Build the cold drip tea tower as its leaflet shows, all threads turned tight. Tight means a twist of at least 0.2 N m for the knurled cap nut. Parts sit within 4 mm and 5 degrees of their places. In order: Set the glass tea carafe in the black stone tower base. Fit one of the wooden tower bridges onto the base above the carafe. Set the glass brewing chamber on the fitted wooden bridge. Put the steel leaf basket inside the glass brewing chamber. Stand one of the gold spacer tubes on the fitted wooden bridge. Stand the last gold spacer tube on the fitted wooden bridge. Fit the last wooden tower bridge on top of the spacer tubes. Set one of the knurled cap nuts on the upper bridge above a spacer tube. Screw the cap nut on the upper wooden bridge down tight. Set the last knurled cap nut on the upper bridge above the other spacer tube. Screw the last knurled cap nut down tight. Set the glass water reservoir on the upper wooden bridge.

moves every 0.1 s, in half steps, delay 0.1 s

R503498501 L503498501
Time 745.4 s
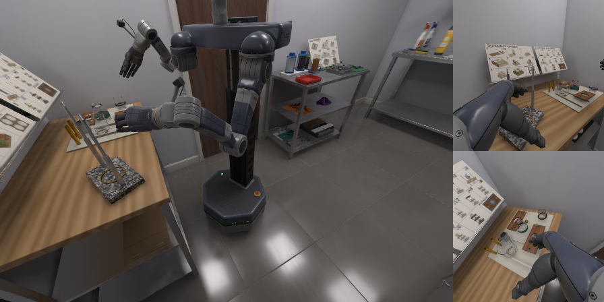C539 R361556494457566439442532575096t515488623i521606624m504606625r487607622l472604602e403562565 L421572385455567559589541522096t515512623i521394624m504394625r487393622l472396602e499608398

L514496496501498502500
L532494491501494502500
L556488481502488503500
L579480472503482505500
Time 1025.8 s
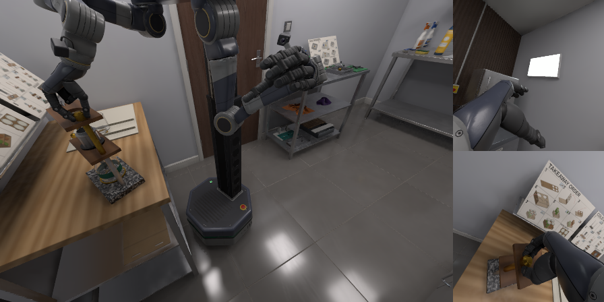C539 R389554368500600500400500491017t511530624i524561625m506562625r490543556l478541551e369485430 L509529334415526455482567572096t515512623i521394624m504394625r487393622l472396602e496582401

R503502505500542500500t511523492m499487495
R503502505500518500500
hold
Rt513523492m500486494
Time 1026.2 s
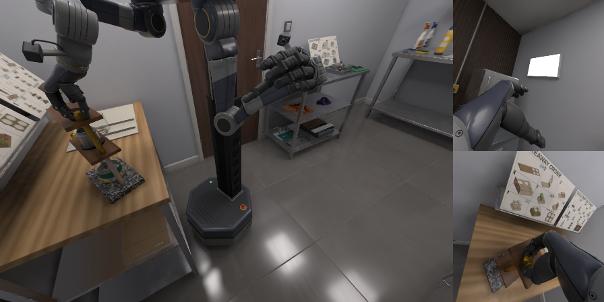C539 R389554368499600500400499509016t511530624i524561625m506563626r490543556l478541551e371487427 L509529334415526455482567572096t515512623i521394624m504394625r487393622l472396602e496582401

hold
Rt507513497i499494498m500492497
Rt500501500i500499500m499499500
Rt499499500i500501500m499501500
R503504505t500497500i499502500m499502500
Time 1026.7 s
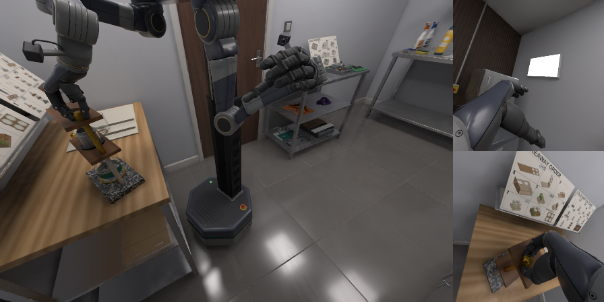C539 R389554368499600500400499509019t510529624i525562626m506564626r490543556l478541551e372487427 L509529334415526455482567572096t515512623i521394624m504394625r487393622l472396602e496582401

Rt500496500i499504500m500503500
Rt502493500i500508500m500507500r500499502l500499502
Rt504490500i500511500m500510500r500499504
Rt505490501i500511500m501510500r500499503l500498505
Rt503496500i499510500r500499506l500499504
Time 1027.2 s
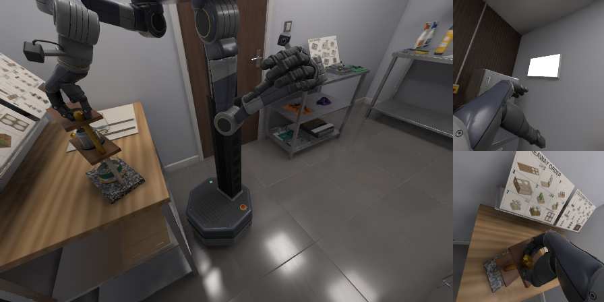C539 R389554368499600500400500509035t513521624i524570625m506572625r490541559l478540553e372487427 L509529334415526455482567572096t515512623i521394624m504394625r487393622l472396602e496582401

Rt501501500
R498502504500492500500r500499505l501500502e499490505
R498502504500472500500r500500502
R498502504502454499500i501501501r500500502l501500502
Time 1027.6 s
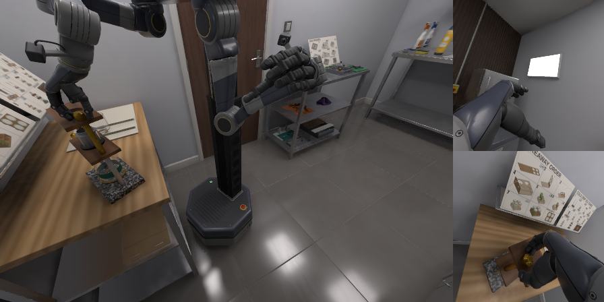C539 R389554368499600500400499504040t515520624i523576625m506575625r490540565l478539558e371486428 L509529334414526455482567572096t515512623i521394624m504394625r487393622l472396602e496582401

R499500503502442499500t500501500i501503500
R499502505500436500500t499511498i500496500m500496499r500500499l501500500e462486541
R499502505499436498500t498521496i500490499m499490498r500500497l500500497
R496502509500440500500t497526493i499488498m499489497e464492545
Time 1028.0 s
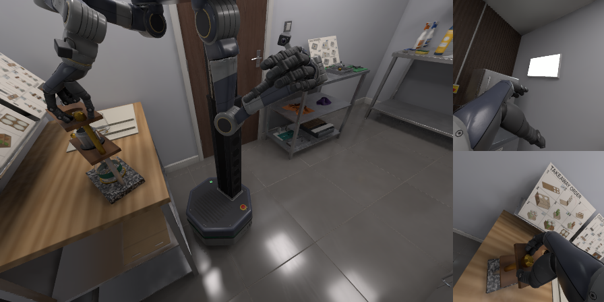C539 R390554367500600500408500461040t521520624i523576625m506573624r490540565l479539558e363483437 L509529333415526455482567572096t515512623i521394624m504394625r487393622l472396602e496582401

R492502510501448502500i500490498m500492498r500500497e469494542
R488500507501464502500t493517496i500496500m500494499r500500497l501501498e478498529
R488498507501484502500t490507499i500501501m500496500r500500497l501501498
Rt488504500r500500497l501501498
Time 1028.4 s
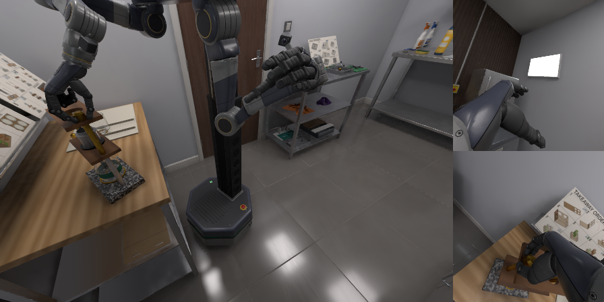C539 R391555367500600500426500433021t528531623i523565624m506569624r490540561l479540555e359482442 L510529333415526455482567572096t515512623i521394624m504394625r487393622l472396602e496582401

Rt488503500r500500497l500500498
R489500509501500502500t488502500i501502501m501498500r500501498l500500498
Rt488507499i501499501m500496500l500500499
Rt490516495i500494499m500492498r499502500
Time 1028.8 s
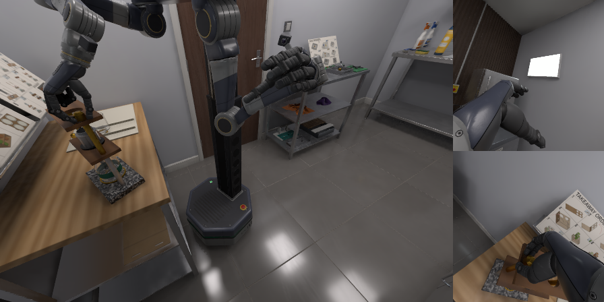C539 R391554367501600499426500433023t528530623i523567624m506568624r490541558l479540552e358482443 L510529333414526455482567572096t515512623i521394624m504394625r487393622l472396602e496582401

Rt491525491i499490497m500488496r499502499l500501500
Rl500501499
R493500509501510502500t495519493i499493498m499487496r500501498
R493500509501530502500m499487496
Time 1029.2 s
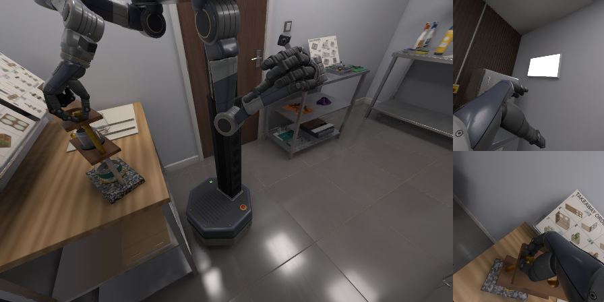C539 R390554367500600499426500433009t524539621i523561623m506566624r490543558l478541552e359482442 L509529334415526455482567572096t515512623i521394624m504394625r487393622l472396602e496582401

R492500510501548502500t494517493e528502465
R491500512502560499500t494517492i499494498m500485495e536504458
R492500514502566499500e537510457
R494500517503566501500e539516456
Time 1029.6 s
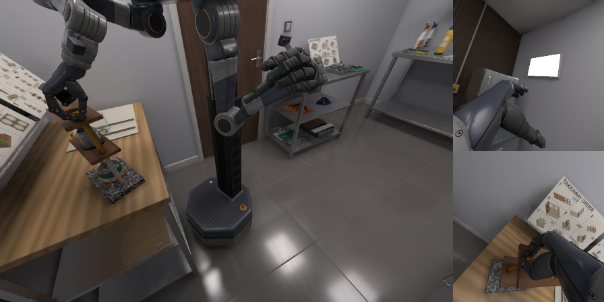C539 R390554366500600499407500464000t524546620i522557622m507564625r490543557l478541551e366483434 L510529333415526455482567572096t515512623i521394624m504394625r487393622l472396602e496582401

R497500518503562501500t495512495i500494499m499487495e537518460
R501500513500552500500t495510496e531518466
R503500512501538502500i499492498e522516475
Rt495513494i499491497m499489496e513506487
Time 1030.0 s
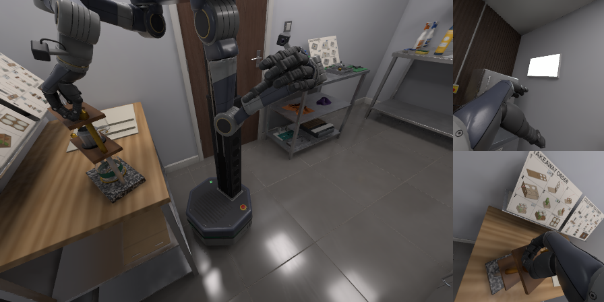C539 R388554367500600499400500505000t523549619i523558624m507559623r490543557l478541551e371486427 L509529333415526455482567572096t515512623i521394624m504394625r487393622l472396602e496582401

hold
R506502510502502499500
Ri499490497
Rm498490496
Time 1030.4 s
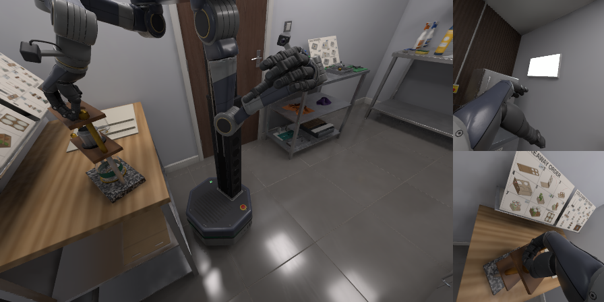C539 R388554367499600500401499510000t522550619i523558624m507557624r490543557l478541551e372486427 L509529334415526455482567572096t515512623i521394624m504394625r487393622l472396602e496582401

Rt496509495i498491497m499492496
Rt495496501i499500499m499500499r500498502l501499502
Rt493479505i500510501m500511501r500499504l501498505
Rt493471505i501514501m500515501r500498508l501497506
Rt492467506m500514502r500499506l500499506
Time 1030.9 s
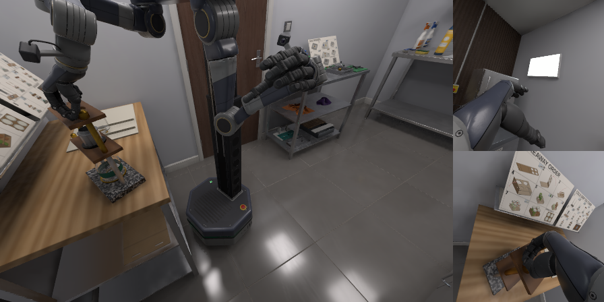C539 R388554367499600500401499511000t522548619i523563624m506563624r490541560l479540555e372486427 L509529333415526455482567572096t515512623i521394624m504394625r487393622l472396602e496582401

Rt491464505i501510501m500507501r500499505
Rt490465503i501507501r500500502
Rt493485500i500502501
R500502504500490500500t501504500m500499500
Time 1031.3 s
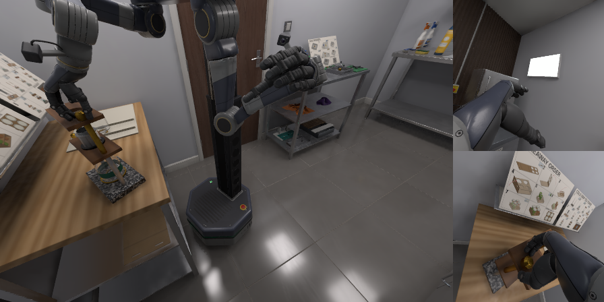C539 R389554368499600500401499510049t512510624i524575625m507574625r490540566l479539559e372486427 L510529334415526455482567572096t515512623i521394624m504394625r487393622l472396602e496582401

R498502504500470500500t503511500i499498500
R497502502499444498500t503511500
R499502503501414497500i500498500e450482553
R502502503502408499500t501501500m500499500
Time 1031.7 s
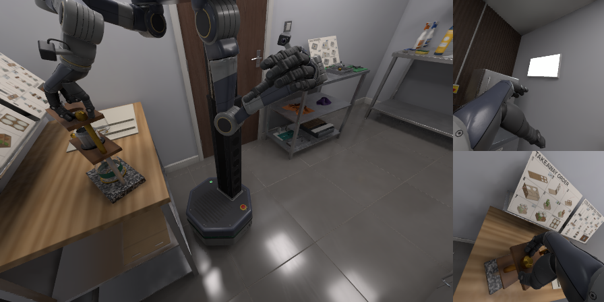C539 R389554368499600500402499479039t515519624i523574625m506573625r490540566l479539559e365484434 L509529334415526455482567572096t515512623i521394624m504394625r487393622l472396602e496582401

R503502505500430500500t500509499i500494499m500495499r500500499l500500499e459490549
R502502503499458498500t501517497i500490498m500492498r500500497l500500497
R501502502500482500500t501515497l501500497
Rt500507498m500495499r500500497
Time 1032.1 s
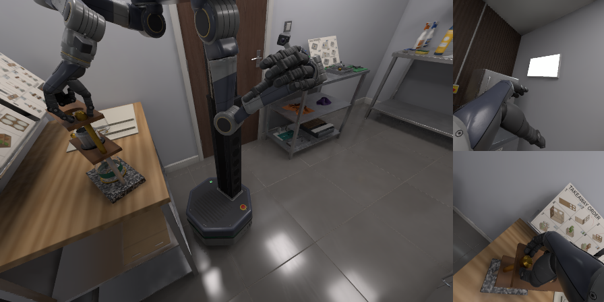C539 R389554368500600500421500438024t516528623i523566624m506566624r490540564l479539557e359482441 L509529334415526455482567572096t515512623i521394624m504394625r487393622l472396602e496582401

Rt499491502i501508502m500507502r500500502l500500502
R497500499t499489502m500509502r500500502
Rt499489502r500500502
Rt500497500i500496500m500496500r500500502l500500501
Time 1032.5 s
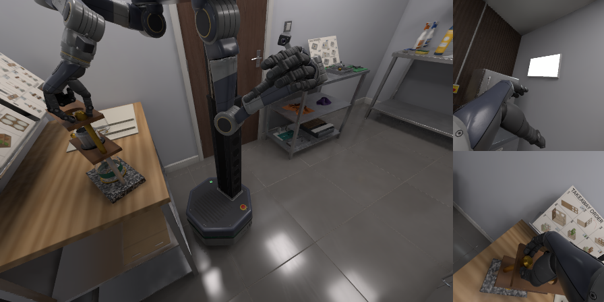C539 R389554368500600500422500438033t515523624i524571625m507572625r490540565l479539559e359482441 L509529334415526455482567572096t515512623i521394624m504394625r487393622l472396602e496582401

Rt500501500m500495500
Ri500494500m500495500
Rt500501500i500494500m500495500
Rt500499500i500494500m500495500
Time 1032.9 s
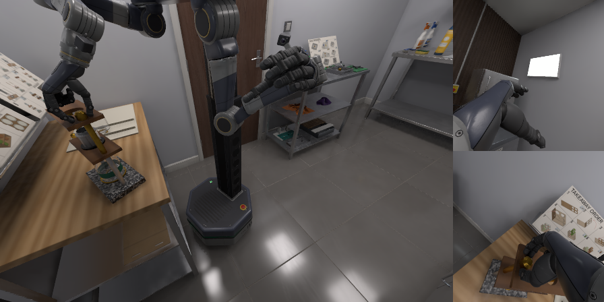C539 R389554368499600500421499438029t515523624i524567626m506567625r490540566l479539559e359482441 L509529334415526455482567572096t515512623i521394624m504394625r487393622l472396602e496582401

Rt500499500i500493499m500495500
Ri499492499m500495500
Ri499493499m500495500
Ri500495500m500497500
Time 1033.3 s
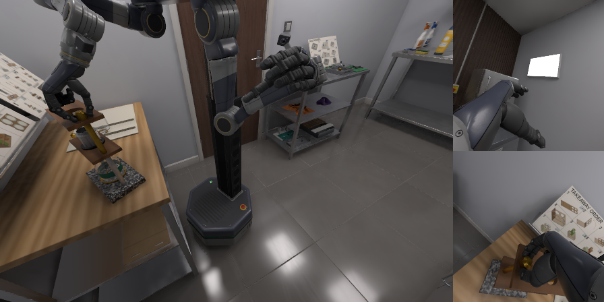C539 R389554368499600500422499438022t515523624i524560625m507561626r490540566l479539559e359482441 L509529334415526455482567572096t515512623i521394624m504394625r487393622l472396602e496582401

Rt501507499i499497499m500497498r500500499
Rt502521495i498492497m499491496r500500497l500500498
Rt503531490i497487494m499486493l501500497
R503502505500504500500t503532488i497485493m499485492r500500497
